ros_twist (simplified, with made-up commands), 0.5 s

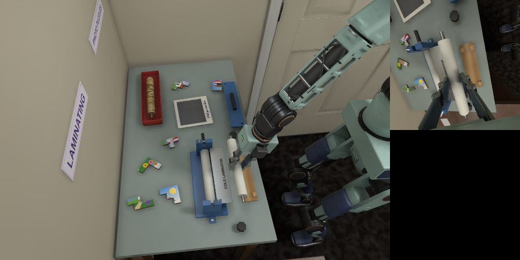R 510 84 113, 27 2 -96, -96 -4 -27, 31. Base. Camera 654 510 925, -1 -58 -82, -100 4 -2

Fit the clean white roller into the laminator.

twist: {linear: {x: 0.152, y: 0.004, z: 0.091}, angular: {x: 0.00, y: 0.02, z: 0.00}}
gripper: {position: 0.021}
cmd_vel: {linear: {x: 0.000, y: 0.000}, angular: {z: 0.000}}
